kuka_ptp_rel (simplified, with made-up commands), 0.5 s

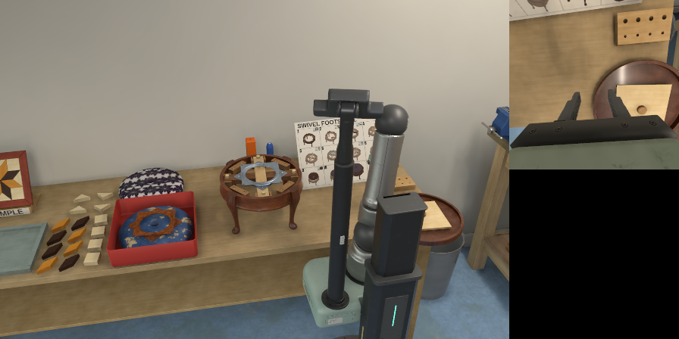R joints 48 8 21 123 0 44 -26, 406 -181 148, 12 0 -99, -2 -100 0, 50. Torso joints 409. Base. Camera -1092 526 1224, 84 -11 -53, -16 -99 -5

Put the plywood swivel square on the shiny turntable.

PTP_REL {A1 12.92, A2 5.27, A3 -2.68, A4 -0.34, A5 -3.20, A6 -0.64, A7 -14.04}
